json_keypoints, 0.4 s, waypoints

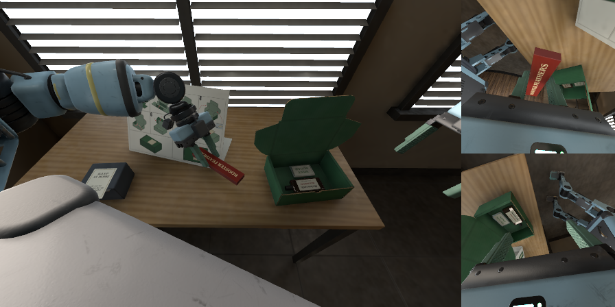R 512 -263 270, -24 30 -92, -92 -37 12, 110. L 441 202 171, -15 -51 -85, 96 -28 -1, 35. Base. Head 22 48. Camera 173 29 540, 62 25 -74, 37 -93 0
{"right": {"points": [540.4, -299.5, 381.0, 571.9, -239.0, 262.7, 451.9, -286.7, 277.9]}, "left": {"points": [459.2, 263.1, 272.6, 467.5, 194.6, 170.6, 414.4, 209.8, 170.9]}, "base": [0.0, 0.0, 0.000], "head": [0.383, 0.839]}

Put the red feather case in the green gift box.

{"right": {"points": [540.8, -299.1, 380.8, 572.3, -238.7, 262.6, 452.3, -286.4, 277.7]}, "left": {"points": [459.7, 263.4, 272.3, 467.3, 195.1, 170.4, 415.6, 210.0, 170.8]}, "base": [21.8, -69.7, 0.105], "head": [0.373, 0.837]}
